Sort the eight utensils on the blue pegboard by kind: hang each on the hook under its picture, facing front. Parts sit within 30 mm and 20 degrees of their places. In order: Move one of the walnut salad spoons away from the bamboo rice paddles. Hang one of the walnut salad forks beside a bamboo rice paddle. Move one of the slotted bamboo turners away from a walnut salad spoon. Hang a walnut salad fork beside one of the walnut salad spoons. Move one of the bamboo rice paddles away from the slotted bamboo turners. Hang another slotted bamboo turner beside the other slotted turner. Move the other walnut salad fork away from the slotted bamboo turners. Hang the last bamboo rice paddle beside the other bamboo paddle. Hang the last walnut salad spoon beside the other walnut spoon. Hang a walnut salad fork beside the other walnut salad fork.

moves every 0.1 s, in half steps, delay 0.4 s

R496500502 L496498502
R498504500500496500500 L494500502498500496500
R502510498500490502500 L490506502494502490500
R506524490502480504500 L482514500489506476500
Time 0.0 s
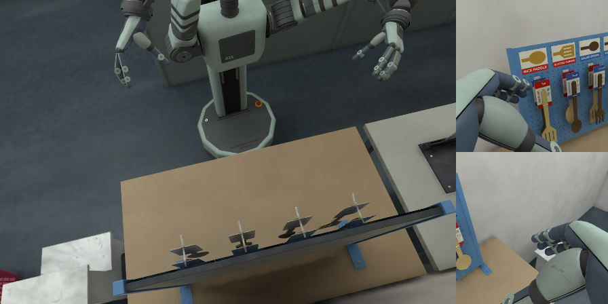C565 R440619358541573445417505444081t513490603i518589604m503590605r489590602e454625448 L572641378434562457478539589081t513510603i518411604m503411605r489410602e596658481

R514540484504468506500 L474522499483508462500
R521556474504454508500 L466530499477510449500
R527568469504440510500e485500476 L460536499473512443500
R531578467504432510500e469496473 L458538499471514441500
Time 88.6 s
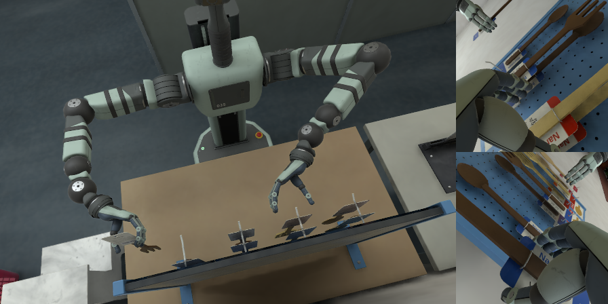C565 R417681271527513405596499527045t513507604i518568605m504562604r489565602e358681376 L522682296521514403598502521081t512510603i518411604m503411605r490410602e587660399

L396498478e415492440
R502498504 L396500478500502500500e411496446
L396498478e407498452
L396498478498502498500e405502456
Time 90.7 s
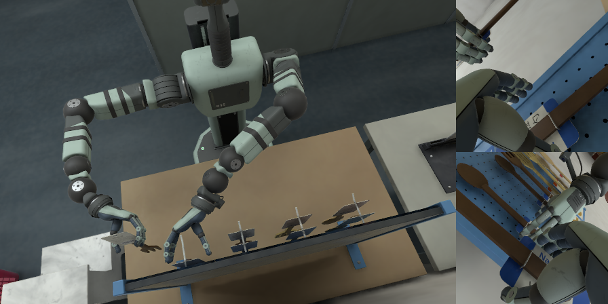C565 R417681271527513405596499527045t513508604i518568605m503562604r490564602e358681376 L457682265518513402598500518081t512510603i518411604m503411605r490410602e525660363

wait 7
Rt499513499
hold
hold
hold
hold
hold
hold
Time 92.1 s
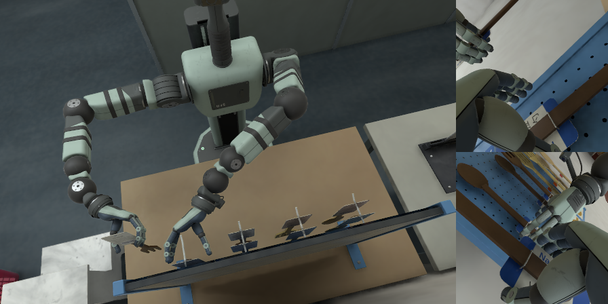C565 R417681271527513405596499527045t513508604i518568605m503562604r490564602e358681376 L458682265518513402598500518081t512510603i518411604m503411605r490410602e525660363

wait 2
L506496496
L508496488498500500500t500493501i500506501m500502500r500503500
L512496480498498500500t500490501i500509501m500505500r500506500
L513498476i500508501m500505500r500506500
L510496478t500493500i500506500m500505500r500506500
L508496484t500494500i500506500m500505500r500506500
Lt500493500i500505500m500505500r500506500
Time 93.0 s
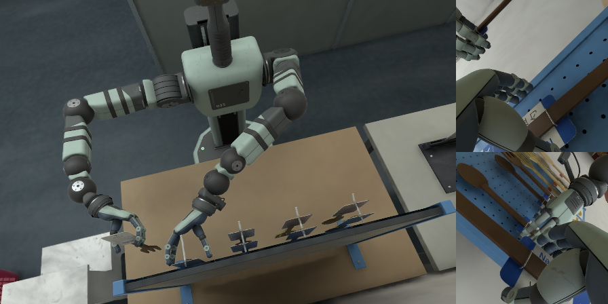C565 R417681271527513405596499527045t513508604i518568605m503562604r490564602e358681376 L458682263518512402598500518081t512507604i518415605m503412605r490412602e525661363

Lt500493500i500506500m500505500r500506500
Rt499513500m501499501r499497499 Lt500493500i500506500m500505500r500506500
Lt500499500i500501500m500505500r500506500
Lm500505500r500506500
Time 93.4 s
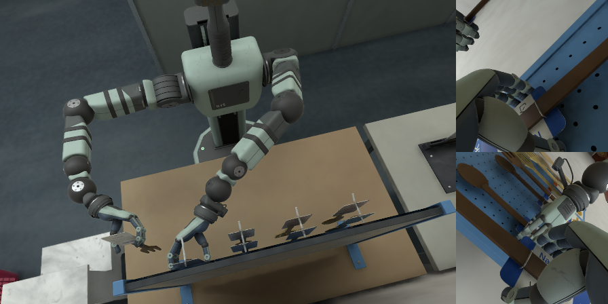C565 R417681271527513405596499527045t513508604i518568605m503562604r490564602e358681376 L460682258518512403598500519063t513497604i518424605m503419605r490420602e523663362

Lm500505500r500505500
Lm500505500r500505500
Lm500505500r500499500
Lm500505500
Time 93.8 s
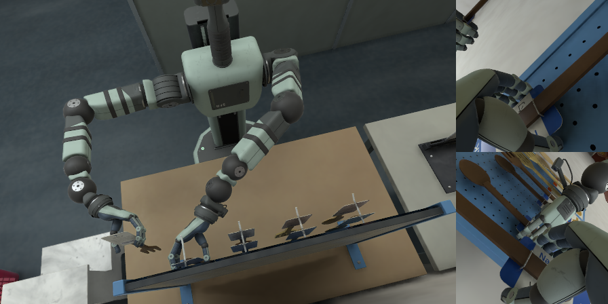C565 R417681271527513405596499527046t513507604i518568605m504562605r489564601e358681376 L460682258518512402598500519055t512493604i518426605m503425605r490427602e523663362

Lt500498500i500501500m499500500r499500500
Lt500492500i500505500m500501500r500501500
Lt501485499i500509500m500502499r500502500
Lt501483498i500510500m500504499r500502500
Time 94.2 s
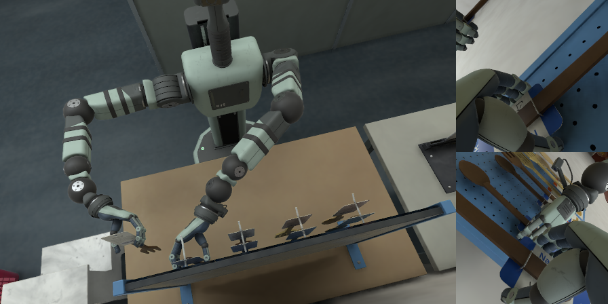C565 R417681271527513405596499527046t512507604i518568605m504562605r489564601e358681376 L460682258518512403598500519053t513494604i518426605m504431605r490430602e523663362

Li499510500
Lt500486499i499513500m500504500r500503500
hold
Li500513499r500503500
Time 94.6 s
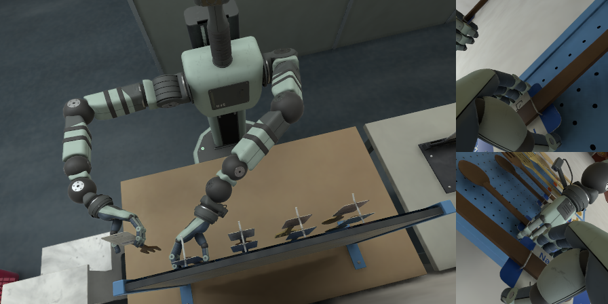C565 R417681271527513405596499527046t512507604i518568605m504562605r489564601e358681376 L460682258518512402598500519047t513490604i518428605m503432605r490430602e523663362

Rt500514499m500497499r501498500
hold
L500496510t501484498i500510500m500502500r500503500e500504498
L498496518e504500500
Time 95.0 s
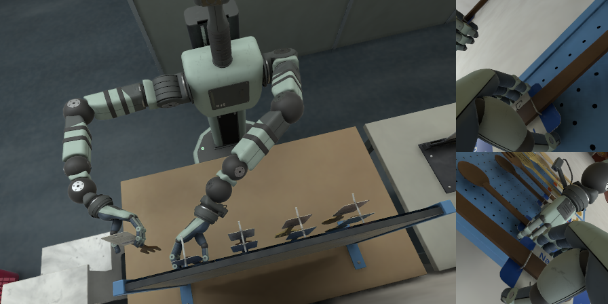C565 R417681271527513405596499527046t512507604i518568605m504562605r489564601e358681376 L460682258518512403598500519044t513489604i517429605m503435605r489431602e523663362

L497496530e508492502
L495496540e510486504
L493496544
L491496542
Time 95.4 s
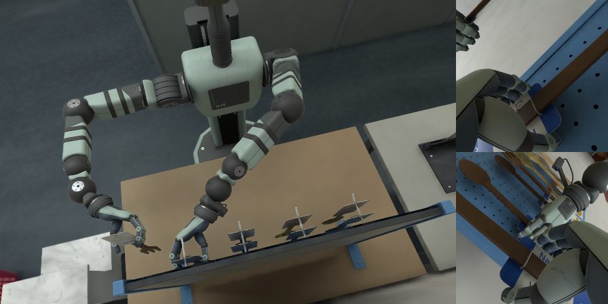C565 R417681271527513405596499527045t513507604i518568605m504562604r490564601e358681376 L460681259518512402598500519044t513489604i518429605m503435605r489432602e524663362

L493492536
L495486532
L495482534
R504498504 L495482540
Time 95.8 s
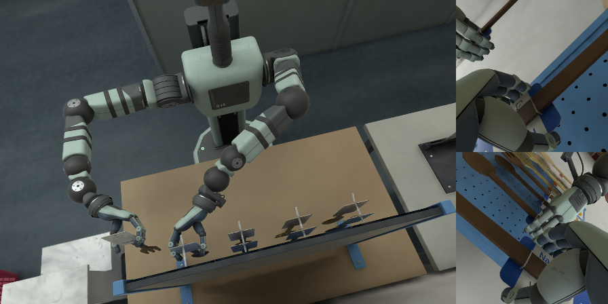C565 R417681271527513405596499527045t513507604i518568605m504562604r490564601e358681376 L458681267518512402598500518044t513488604i518429605m503435605r489432602e527660363

R510496506 L501486546
R522496508 L513492550t499485498i499512499e524484511
R544494513 L537496547e544486513
R564494517502500500500 L561498539502500500500e562486517
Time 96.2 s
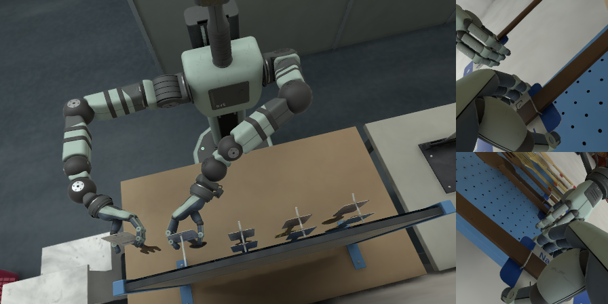C565 R417681271527513405596499527045t513507604i518568605m504562604r490564601e358681376 L457679273518512402598500518044t513488604i518429605m503435605r489432602e528656365

R586492522502502500500 L585500534e577488524
R599492526502502500500 L599500530e589492528
R605492526 L605500528e593498534
R601492524502500502500 L605500528502500500500e593504540
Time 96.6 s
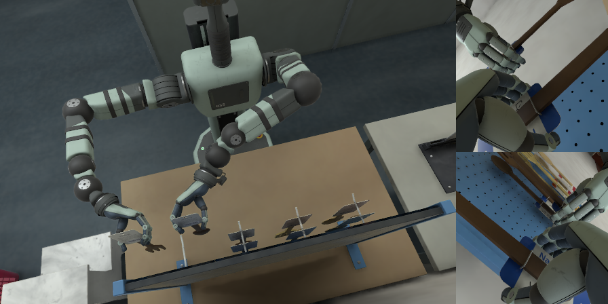C565 R423681272527514405596499527045t513507604i518568605m504562604r490564601e358680375 L461677283518512402598500518044t512488604i517429605m503435605r489432602e534652369

R588494514 L605502528e593510546
R568494502502500500500 L605500528502502502500e591516550
R542496491 L605500528e589522554
R522498487 L603500528e583528558
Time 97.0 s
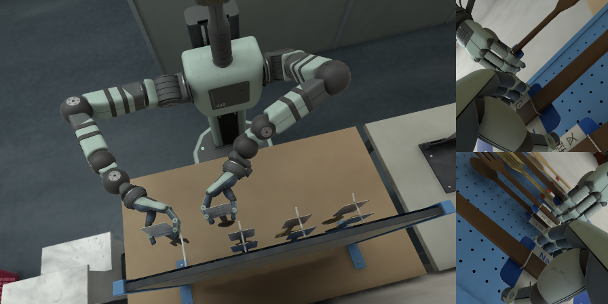C565 R443680277526515405596498526045t513507604i518568605m504562604r490564601e362673371 L481678288518513402598500518044t512488604i517430605m503435605r489432602e552649375

L601500528e577532560
R502498498 L595500526502500500500e567534560
L582500518
L566500507
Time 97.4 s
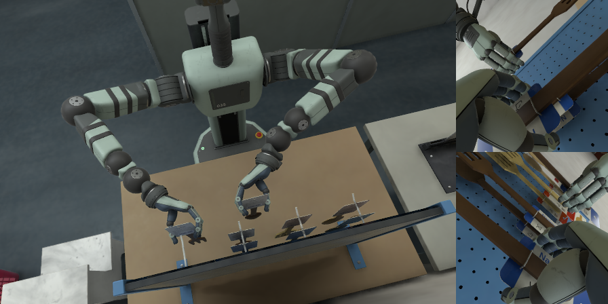C565 R456679276526517405596499526045t513508604i518568605m504562604r490564601e369665366 L503678294517514402599501517044t512488604i517430605m503435605r489432602e571652385

L542500495
L522498488
hold
hold
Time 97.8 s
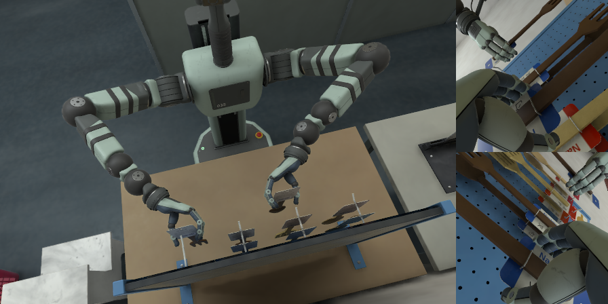C565 R456679275526516405596498526045t513508604i518568605m504562604r490564601e371664364 L519679298517515403599501517044t512488604i517430605m503435605r489432602e586659398

hold
hold
hold
Rt501514499
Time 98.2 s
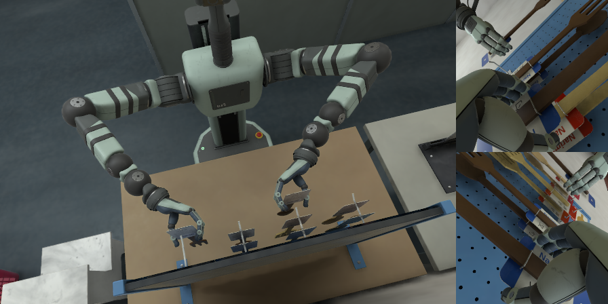C565 R456680275526517405596498526045t513508604i518568605m504562604r490564601e371664364 L525679296517515403599500517044t512488604i517430605m503435605r489432602e588661400

L500500500t501485499i500510500m500503499
hold
L500498502
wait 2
R500498498
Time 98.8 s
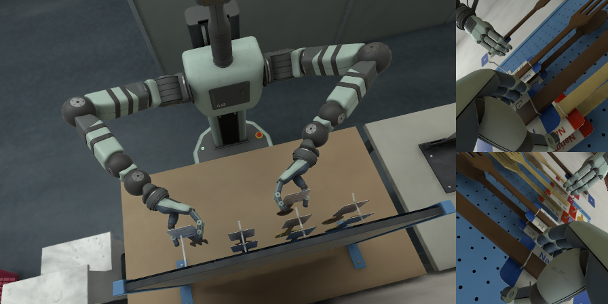C565 R456679275526516405596498526045t513508604i518568605m504562604r490564601e371664364 L525679296517515403599500517044t512489604i517429605m503435605r489432602e588661400

R502498492
R502500488
R502500490 L500500502
R502500490
R504500492
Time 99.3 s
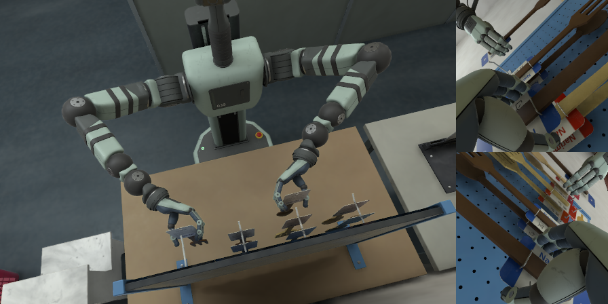C565 R456679275526516405596498526045t513508604i518568605m504562604r490564601e371664364 L525679296517515403599500517044t512489604i517429605m503435605r489432602e588661400

R504502494
R502502494
hold
R500500500
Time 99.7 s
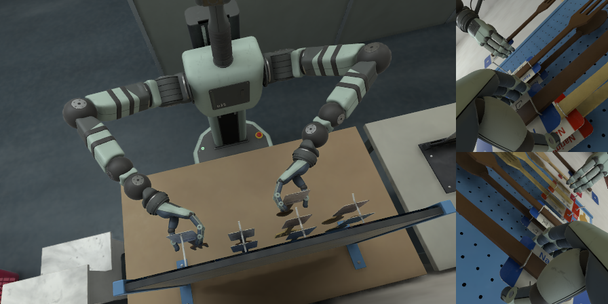C565 R457680272526517405596498526045t513508604i518568605m504562604r490564601e372664362 L525679296517515403599500517044t512489604i517429605m503435605r489432602e588661400

hold
hold
R502502498
R504506492
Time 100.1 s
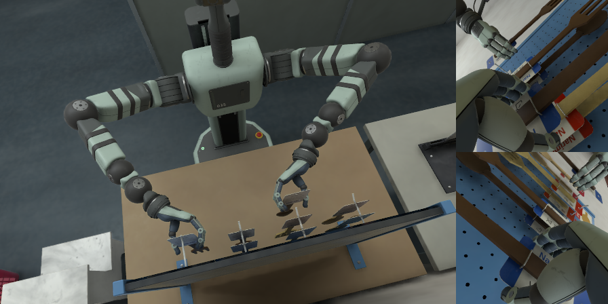C565 R457680270526517405596498526045t513508604i518568605m504562604r490564601e374663361 L525679296517515403599500517044t512489604i517429605m503435605r489432602e588661400

R504506484502502502500
R505504476504502502500
R507500468506500504500
R509500466508500504500t499510500i500493500r500498500
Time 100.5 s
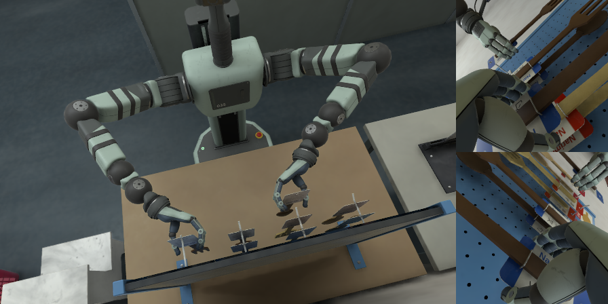C565 R457681269526516405596498526045t513508604i518568605m504562604r490564601e374663361 L525679296517515403599500517044t512489604i517429605m503435605r489432602e588661400

R507498470506500504500t500503500i500498500m500499500r500499500
R504500480504500502500t500499500i500501500m500501500r500501500
R502498492
Rm500501500r500501500
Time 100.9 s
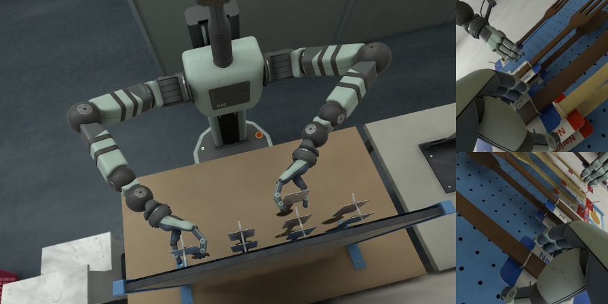C565 R459682263525520405597500526045t513508604i518569605m504562604r490564601e378662357 L525679296517515403599500517044t512489604i517429605m503435605r489432602e588661400

Rt500501500i500501500m500501500r500501500
Rt500498500i500503500m500503500r500503500
Rt500494500i500507500m500509500r500509500
Rt499490500i500510500m500515500r500513501
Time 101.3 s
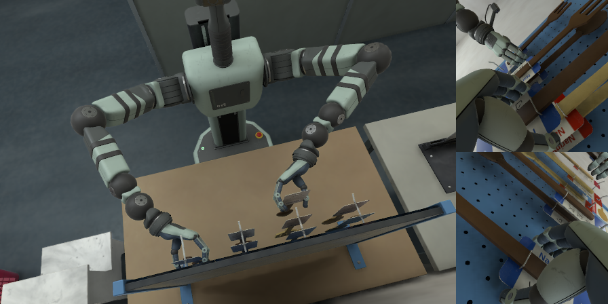C565 R460682259525523406597500526049t513505604i518570605m504563605r490566601e382661354 L525679296517515403599500517044t512489604i517429605m503435605r489432602e588661400

Rt499490500i500510500m500516500r500514501
Rt500491500i500509500m500514501r500512500
R498500510t500493499m500512500r500508500
R496500520t500496499i500505499r500507500
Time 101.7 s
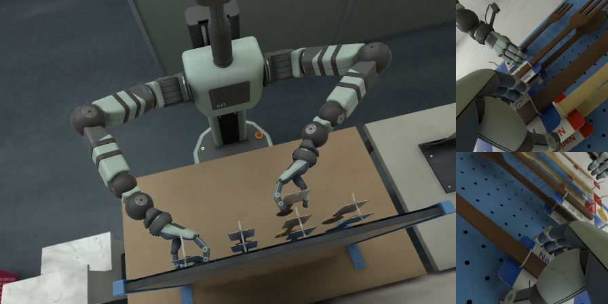C565 R459682259525523406597500526058t513502604i518576605m504569605r490572602e382661354 L525679296517515403599500517044t512489604i517429605m503435605r489432602e588661400

R493498534
R493496546
R489498560
R487500566e459514535
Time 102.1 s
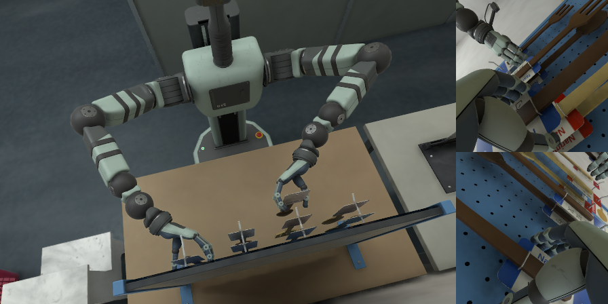C565 R459683260525523406597500526081t513490603i518587605m504587605r490586602e382661355 L525679296517515403599500517044t512489604i517429605m503435605r489432602e588661400

R496498568
R511498562
R533498551496500500500
R555500537494498498500
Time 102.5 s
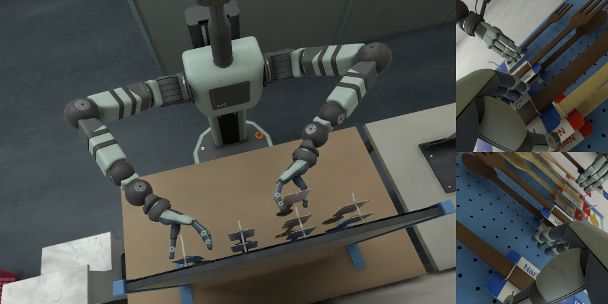C565 R457683270525523406597500526081t513489603i518589604m504589605r490590602e376661360 L525679296517515403599500517044t512489604i517429605m503435605r489432602e588661400

R577500526494498498500
R592500520492498498500
R596500518492498498500
R590498514492500498500
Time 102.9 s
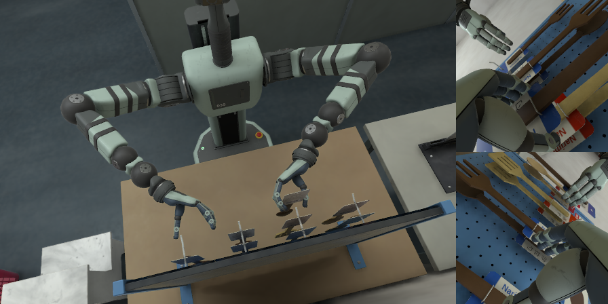C565 R461682282525521405597500526081t513489603i518589604m504589605r490590602e371662366 L525679296517515403599500517044t512489604i517429605m503435605r489432602e588661400

R574498504492500498500e561484461
R556498493e549494467
R532498485
R514496484
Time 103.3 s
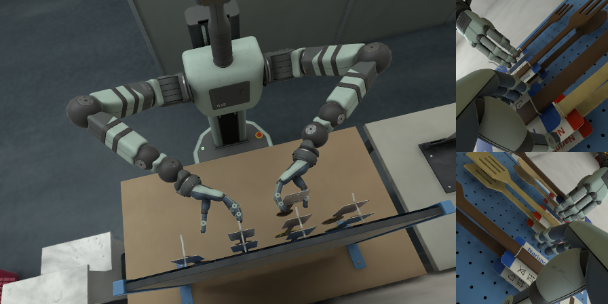C565 R479683285526516405596500527081t513489603i518589604m504589605r490590602e381656359 L525679296517515403599500517044t512489604i517429605m503435605r489432602e588661399

R502498492
hold
R498498502498500500500
hold
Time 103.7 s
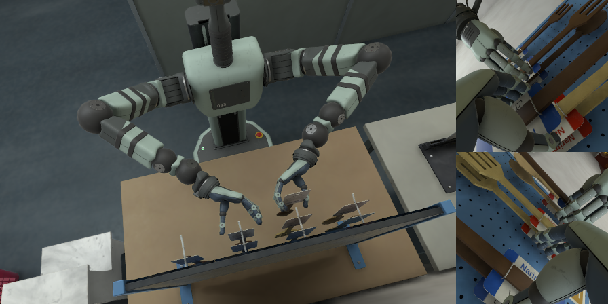C565 R490682283526513404596500527081t513489603i518589604m504589605r490590602e391653353 L525679296517515403599501517044t512489604i517429605m503435605r489432602e588661400

hold
hold
hold
R498498502
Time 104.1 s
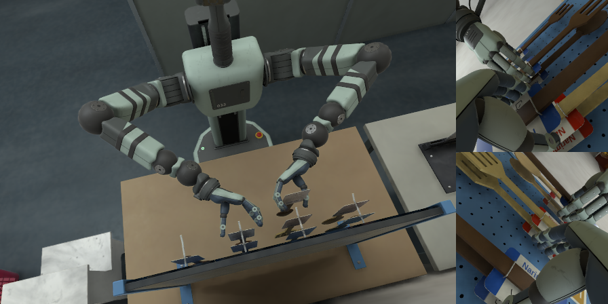C565 R490682282527513404596500527081t513489603i518589604m504589605r490590602e392653352 L525679296517515403599500517044t512489604i517429605m503435605r489432602e588661400

R496498502
hold
Lt499485499i501511500m500501500
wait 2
R502498494
R502500486t500506501i500498500m500497500r500499500
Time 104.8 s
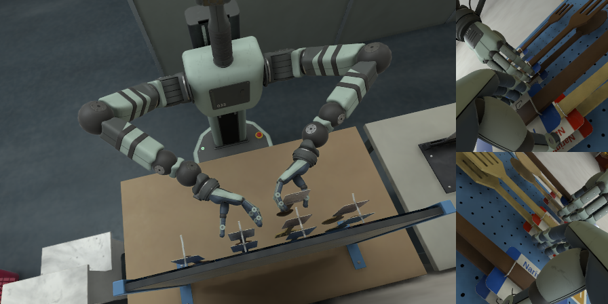C565 R490682282527513404596500527081t513489603i518589604m504589605r490590602e392654352 L525679296517515403599500517044t512489604i517429605m503435605r489432602e588661400

R504500478500498500500t500510501i500495501m500494500r500495500 Lt501484498i499511499
R505500474t500509501i500495501
R505498476t500507500i500493500m500494500r500496500
R504498484t500506500i500494500m500494500r500496500
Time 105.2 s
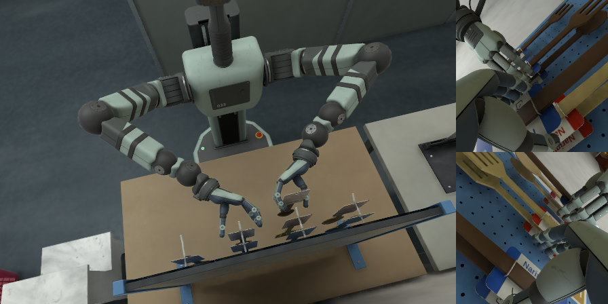C565 R490682282527513404596500527081t513489603i518589604m504589605r490590602e392654352 L525679296517515403599500517045t511489604i519429605m503435605r489432602e588661400

R502498492t500506500i500495500m500494500r500496500
Rt500507500i500494500m500494500r500496500
Rt500507500i500494500m500495500r500496500
Rt500506500i500494500m500495500r500496500
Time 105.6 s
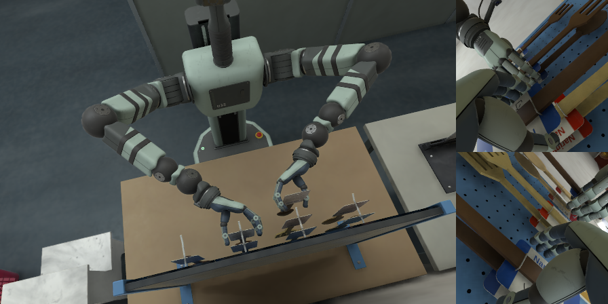C565 R491683276527513405596500528071t513499604i518583605m504583605r490585602e395654350 L525679296517515403599500517044t512489604i518429605m503435605r489432602e588661400

Rt500501500i500499500m500495500r500496500
Rt500499500m500495500r500496500
Rm500495500r500495500
Rm500495500r500495500 Lt502485499m500502500
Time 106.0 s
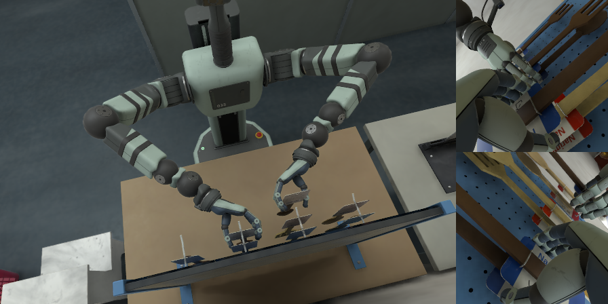C565 R491682275527513405596500528056t513507604i518575605m504576605r490580602e396654349 L525679296517515403599500517044t512489604i518429605m503435605r489432602e588661400

Rm500495500r500495500
Rt500503500i500498500m499500500r500495500
Rt500509500i500494500m499500500r500494500
Rt501516499i500491500m500499500
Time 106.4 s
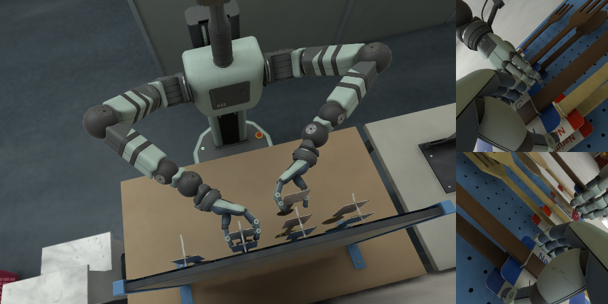C565 R491682275527513405596500528053t513507604i518575605m504570605r490574602e396654349 L525679296517515403599500517044t512489604i518429605m503435605r489432602e588661400

Rt501516498i500491500m500497499r500498500
Rt501516498i500489500m500495499r500497499
hold
Rt500513499i499488500
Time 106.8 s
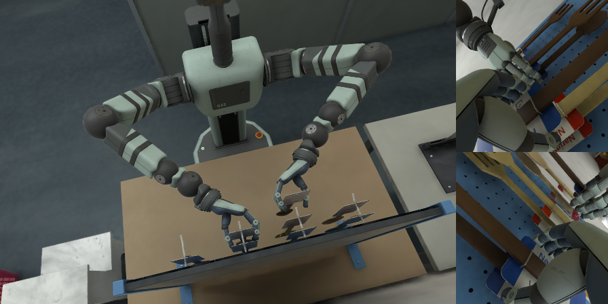C565 R491682275527513405596500528049t513508604i518573605m503567605r490569602e396654349 L525679296517515403599500517044t513489604i518429605m503435605r489432602e588661400

Rr500497500
hold
hold
R498498510
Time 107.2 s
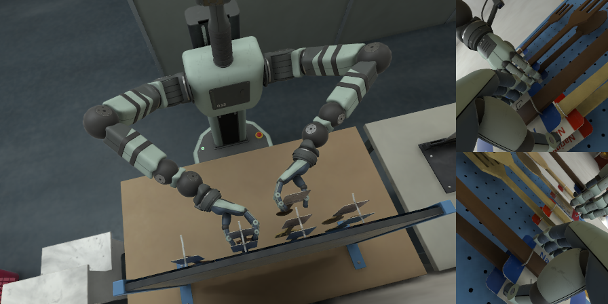C565 R491682275527513405596500528044t514512604i518572605m503565604r490568602e396654349 L525679296517515403599500517044t513489604i518429605m503435605r489432602e588661400

R496496516 Lt500484498r501503499
R493490524
R493486528t499515498
R491482532
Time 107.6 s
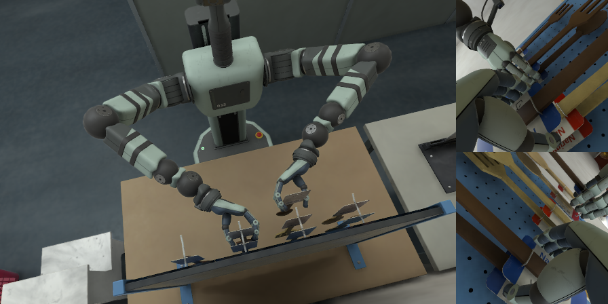C565 R491682275527513405596500528044t513511604i517572605m503565604r490568602e396654349 L525679296517515403599500517044t513489604i518429605m503435605r489432602e588661400

R491484532 L498498502
R485486532 L490498500
R475490529 L478498498
R454494517502500500500 L458498493
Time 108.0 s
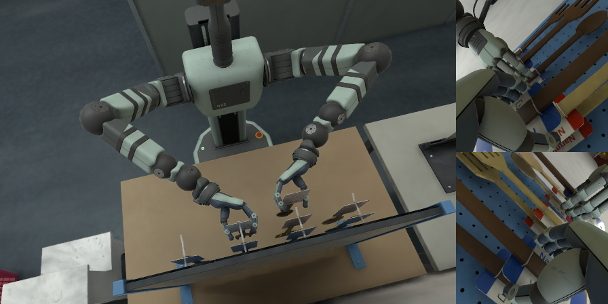C565 R490681280527513405596500528044t513511604i517572605m503565604r490567602e394653352 L525679296517515403599500517044t513488604i518429605m503435605r490433601e588661400

R434498505502498500500e443528523 L438498489
R414502490e435542525 L416498482500502498500
R404504482500498502500e435546529 L400498478
R402504478500498502500 L396498478
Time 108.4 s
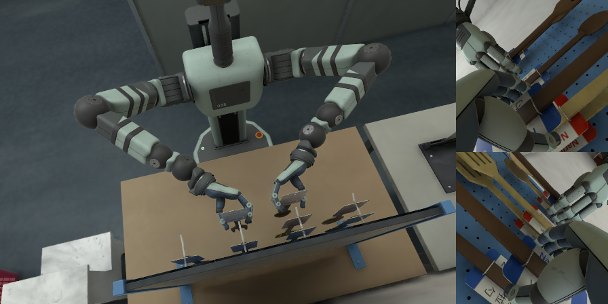C565 R486678286527513405596500528044t513512604i517572605m503565604r490567602e389652356 L523679295517515403599501517044t513488604i518429605m503435605r490433601e587660398

R410504478500498502500 L400496478498500500500
R431502476500498502500 L419498476e433494446
R453500475 L443498473
R479498476 L475498473
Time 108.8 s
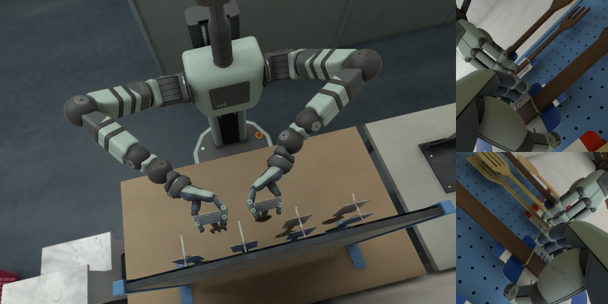C565 R469679283529514405596501529044t513512604i517572605m503565604r490567602e376659362 L505679291516515402599500516044t513488604i518429605m503435605r490433601e576655388

R494500482 L494498480t499485498i499511500m501503499r500502500
R502498492 L502496490
hold
hold
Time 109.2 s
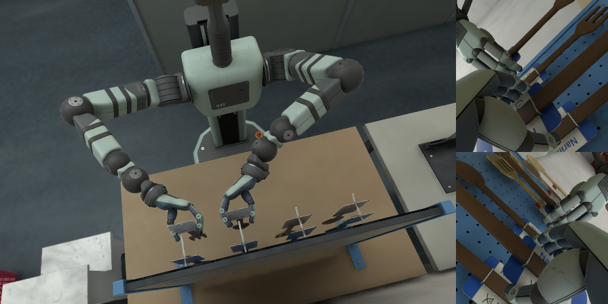C565 R455680277530514406595502530044t513512604i517572605m503565604r490567602e369665366 L489679285516514402599500517044t513488604i518429605m503435605r490433601e562652378

hold
hold
hold
R504498502 L504500502
